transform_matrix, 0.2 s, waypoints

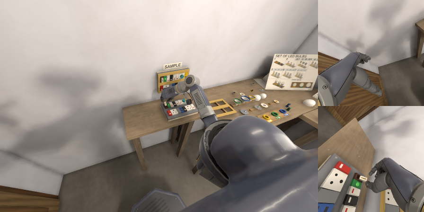R 532 -403 86, 42 -14 -90, 41 91 5, 10, tips 15 29 124, 15 64 125, 6 44 74, -10 40 66, -21 39 59. L 390 321 314, 0 0 -100, -100 0 0, 96, tips 15 12 123, 21 -106 124, 4 -106 125, -13 -107 122, -28 -104 102. Base. Head -35 45. Camera 100 -46 586, 59 -40 -70, -57 -82 0
right matrix: -0.810 0.413 0.417 0.532 0.390 0.910 -0.144 -0.403 -0.438 0.046 -0.898 0.086; gripper: 0.010; thumb: 0.015 0.029 0.124; index: 0.015 0.064 0.125; middle: 0.006 0.044 0.074; ring: -0.010 0.040 0.066; little: -0.021 0.039 0.059
left matrix: 0.000 -1.000 -0.003 0.390 -1.000 0.000 -0.001 0.321 0.001 0.003 -1.000 0.314; gripper: 0.096; thumb: 0.015 0.012 0.123; index: 0.021 -0.106 0.124; middle: 0.004 -0.106 0.125; ring: -0.013 -0.107 0.122; little: -0.028 -0.104 0.102
base: 0.000 0.000 0.000
head: -0.604 0.778

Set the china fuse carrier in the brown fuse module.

right matrix: -0.828 0.314 0.464 0.534 0.287 0.949 -0.130 -0.404 -0.481 0.025 -0.876 0.085; index: 0.015 0.065 0.125; middle: 0.006 0.044 0.075; ring: -0.010 0.041 0.066; little: -0.021 0.040 0.059
left matrix: 0.000 -1.000 -0.003 0.389 -1.000 0.000 -0.001 0.322 0.001 0.003 -1.000 0.314
